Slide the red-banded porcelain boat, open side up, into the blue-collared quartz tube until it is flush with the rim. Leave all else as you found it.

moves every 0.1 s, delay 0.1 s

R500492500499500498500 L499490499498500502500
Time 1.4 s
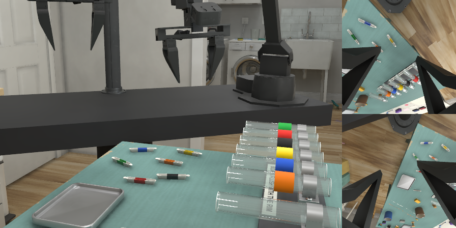C514 R453509424499600500596501529066 L512525438501600501596499528066

R502491498499498498500
R504488496498496498493
R509483492496491497500
R514479486494487496495
R519477482492483494500
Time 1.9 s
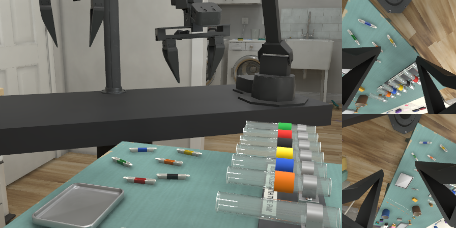C514 R453507424500600499595501532059 L512525438501600501596499528066

R521477480490481493495
R520478479489480492500
R520480479488480491496
R518482479487480489500
R516486480487481487495
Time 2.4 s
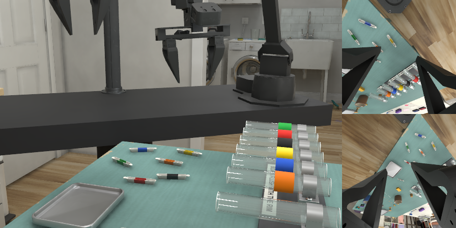C514 R461501416509599488581500558045 L512525438501600501596499528066

R515492481487481485500
R513499482487482484496
R513507483487482484500
R515518483488483484496
R516532483489483484500
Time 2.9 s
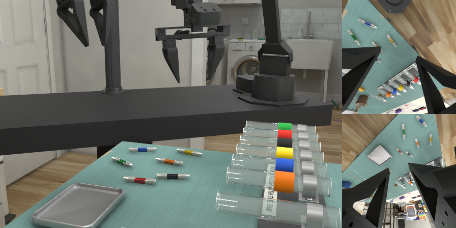C514 R468507409528593478563500578032 L512525438501600501596499528066

R515542483491484484496
R515547483491485483500
R514549484492485483497
R513549485493487484500
R511544486494489485500
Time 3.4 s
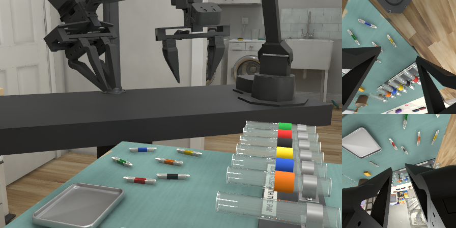C514 R474526403551583477542499591025 L512525438501600501596499528066

R509540486495491485497
R508536487496493486500
R507532487497495488500
R507529487499497489500
R508526487499498490500
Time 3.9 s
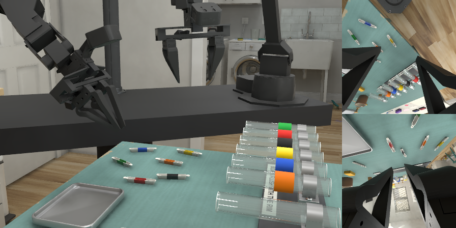C514 R478542400568571481526501597022 L512525438501600501596499528066

R510524488500499490500
R511520489500500491500
R509514493
R507507495
R506500496
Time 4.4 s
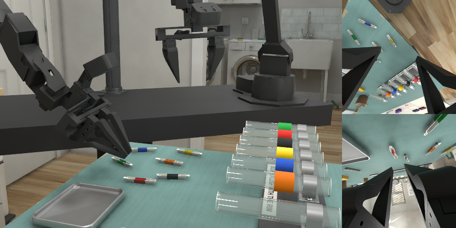C514 R481552397575564483522501598022 L512525438501600501596499528066

hold
hold
hold
R505495495
R506499494
R506505492500501497500
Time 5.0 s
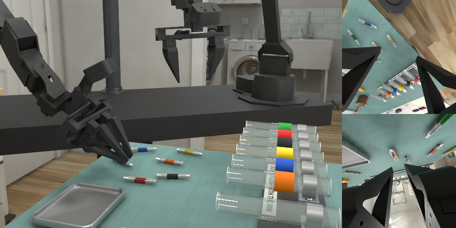C514 R481553397575564482523500597022 L512525438501600501596499528066

R507510492
R507511493
R507510494
R507505495
R506501495
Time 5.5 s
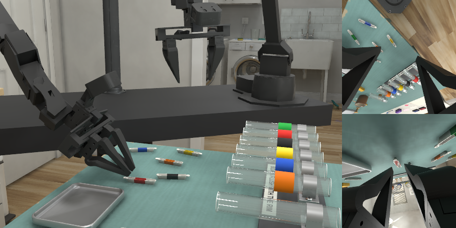C514 R482559395575563482523499597022 L512525438501600501596499528066

hold
hold
hold
hold
R501496498
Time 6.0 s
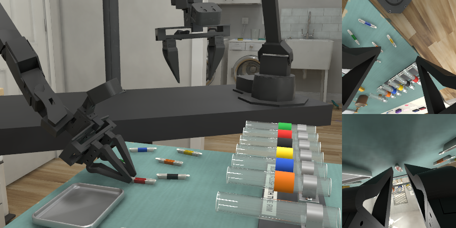C514 R483562395575563482524499597022 L512525438501600501596499528066

R498500500500500499497
R497501501
R496502501501501500497
hold
R498499501500500500497
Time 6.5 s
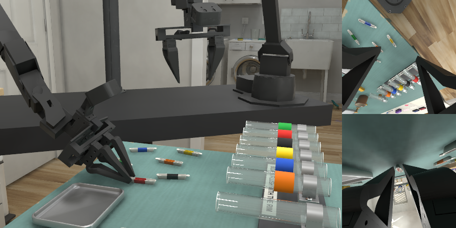C514 R482562395576563482524499597016 L512525438501600501596499528066

hold
R499499501500500500497
hold
R499499502500500500497
hold
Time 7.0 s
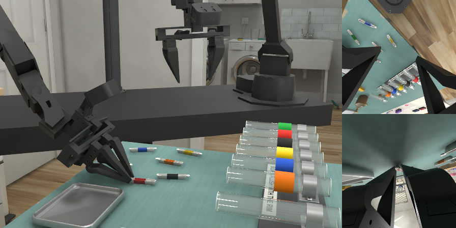C514 R482562394576563482525499597008 L512525438501600501596499528066

R500496502
R503480500499500498500
R507462497497500496500
R514451494497500496496
R523443489
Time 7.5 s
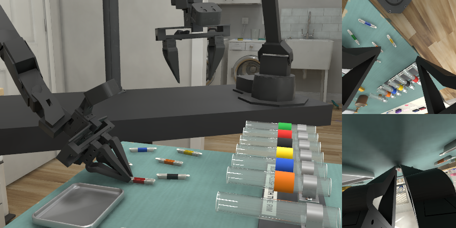C514 R482562395575564482525498597008 L512525438501600501596499528066

R536444481497501496500
R545450475497502497509
R552454470496503498500
R552465470496502500500
R547475474496501500500
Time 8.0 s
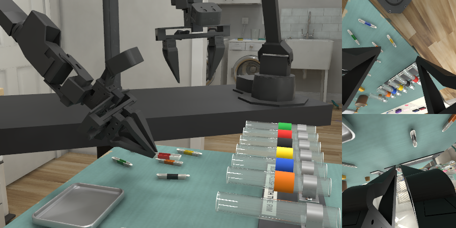C514 R495547387575563480530495595008 L512525438501600501596499528066

R539483479496500500500
R528490486
R519493492
R512493496
hold
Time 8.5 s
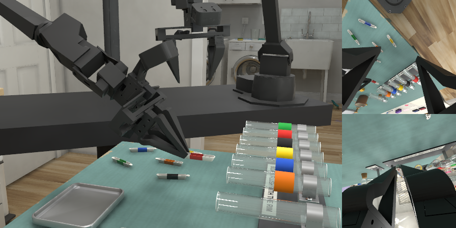C514 R506545381574564477531497595009 L512525438501600501596499528066

hold
hold
R508488498497500498500
R511487497496501498500
R517488495494501498500
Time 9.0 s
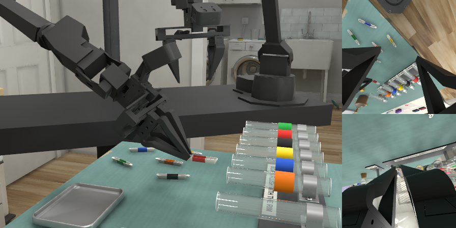C514 R507546380574564477531498595009 L512525438501600501596499528066

R521488494493501498500
R524489493
R526490493495500498500
R526491494
R525491494
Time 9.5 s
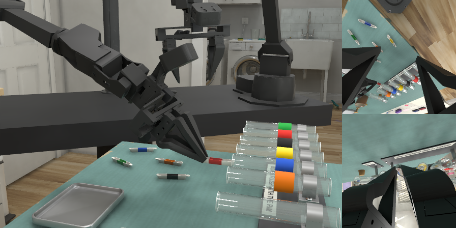C514 R514546378573562473533503594009 L512525438501600501596499528066

R523490494
R521490495
R516489496
R513489498499499498509
hold
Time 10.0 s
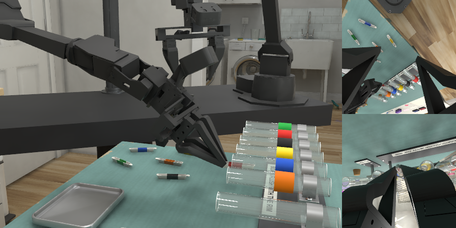C514 R520547376573562472533504594009 L512525438501600501596499528066

hold
hold
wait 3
R503477498498500497500
hold
hold
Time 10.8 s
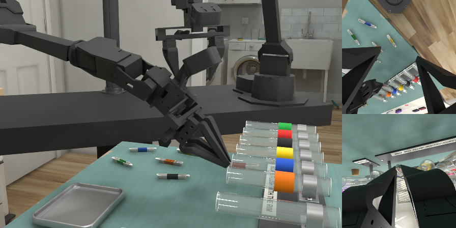C514 R521547375573562473532504595009 L512525438501600501596499528066

hold
hold
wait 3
R503477498498500496510
hold
hold
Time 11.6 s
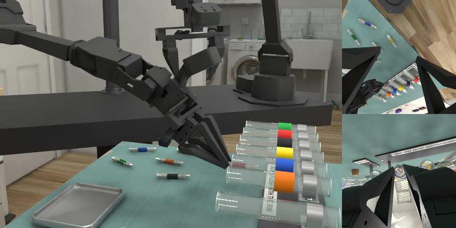C514 R521547375573563473532504595019 L512525438501600501596499528066

hold
R502476498
R499470498
R496464499497501495500
R490461500
R488456501
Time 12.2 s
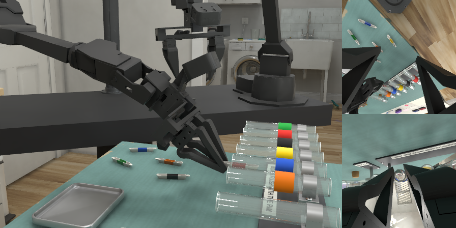C514 R520550376572564474532504595019 L512525438501600501596499528066

R488456500
R490459500497501493497
R494461498497501494496
hold
R501461496497501494497
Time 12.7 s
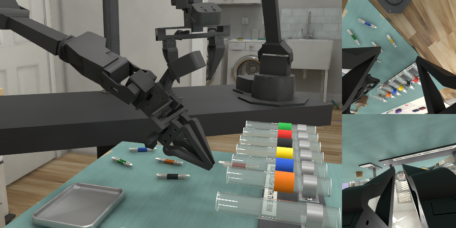C514 R515549378573563473532504595015 L512525438501600501596499528066

hold
R503460496497500494497
hold
R504460495496500494497
hold
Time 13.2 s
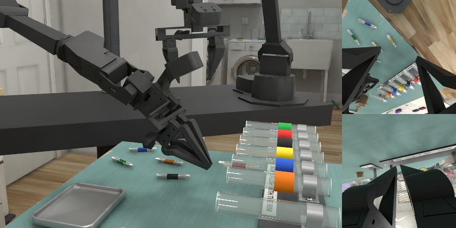C514 R515549378573563473532504595007 L512525438501600501596499528066

R504460496496501494506
hold
hold
R504463497497500495500
R506475498498500496500
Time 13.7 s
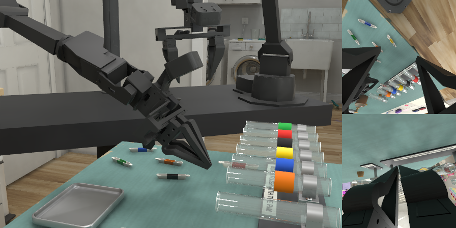C514 R515549378573563472533504594002 L512525438501600501596499528066

R508485499499499498500
R510487498
R510491499
R508492500
hold
hold
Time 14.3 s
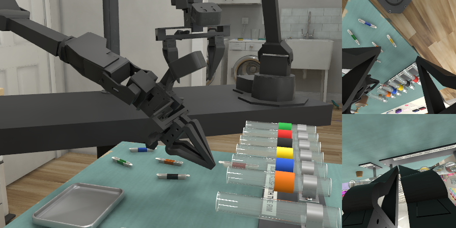C514 R516549377573563473532504595002 L512525438501600501596499528066

hold
R506486500
R508486499
R511486498
R514486497
R516487496
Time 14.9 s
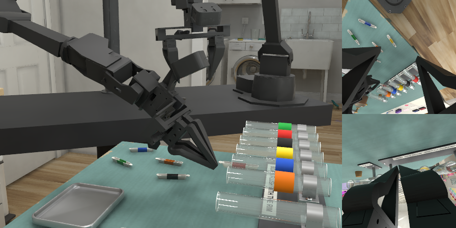C514 R517548377573563473532504595002 L512525438501600501596499528066

R516487496
R514487497499500498500
R511487498
hold
hold
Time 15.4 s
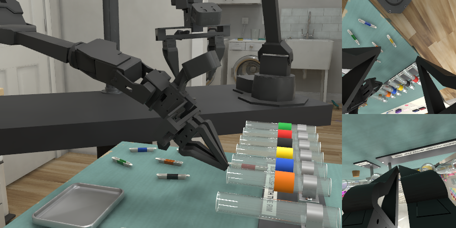C514 R521548376573563473532504595002 L512525438501600501596499528066

hold
hold
hold
R506486500
R507486500
R507486500
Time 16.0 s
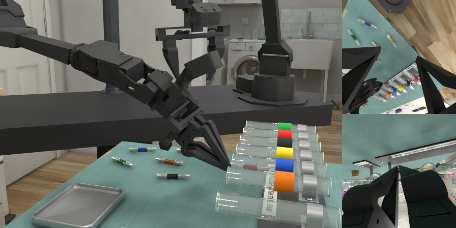C514 R522548375573563473532504595002 L512525438501600501596499528066

R507486500
hold
R506487500
hold
hold
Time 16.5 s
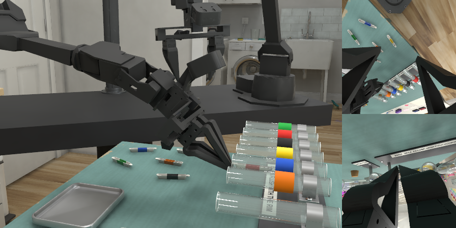C514 R523548375572563473532504595002 L512525438501600501596499528066

hold
hold
R506487500
hold
hold
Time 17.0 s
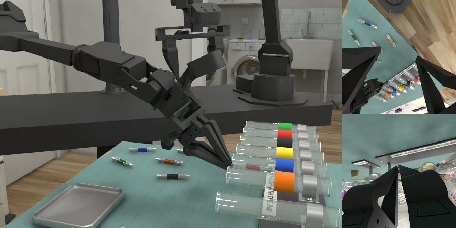C514 R523548375572564473532504595002 L512525438501600501596499528066

hold
hold
hold
R507486499
hold
hold
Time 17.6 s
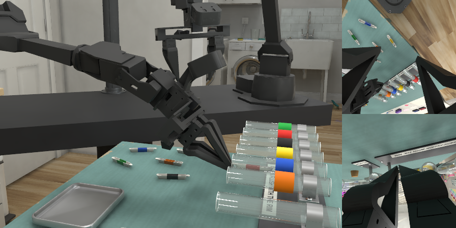C514 R523548375572564473532504595002 L512525438501600501596499528066

R503477498
R503477498498500496500
hold
hold
hold
R503470498497500495508
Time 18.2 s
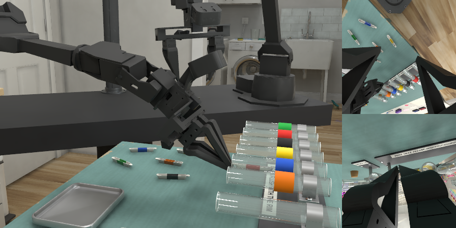C514 R523548375572564474531504595002 L512525438501600501596499528066

R502464498497500495509
R498461499
R492459500497501495516
R483452503
R476443506497500494519
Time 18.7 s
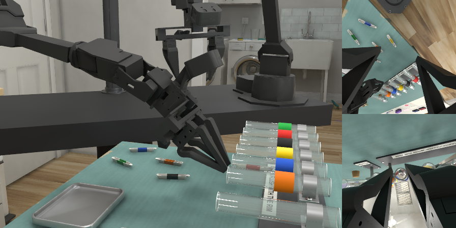C514 R520549376571565474532504595024 L512525438501600501596499528066

R471431506
R469426506496501493507
R473431505
R480440504
R488450501
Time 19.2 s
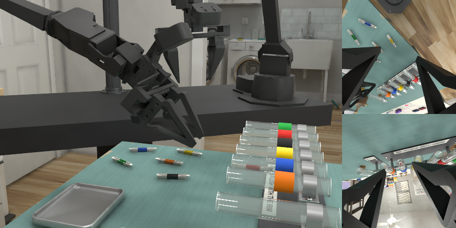C514 R509538379572564473531504595050 L512525438501600501596499528066

hold
R497463498
hold
hold
hold
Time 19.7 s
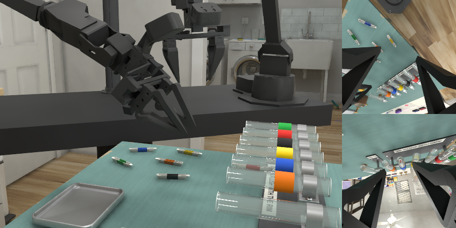C514 R507535380572564473532504595050 L512525438501600501596499528066

hold
hold
hold
hold
hold
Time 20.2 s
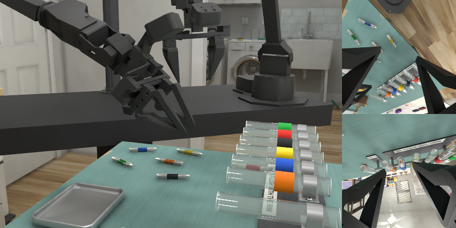C514 R507535380572564473532504595050 L512525438501600501596499528066

hold
hold
hold
hold
hold
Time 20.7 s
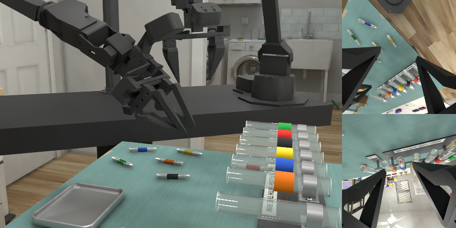C514 R507535380572564473532504595050 L512525438501600501596499528066

done
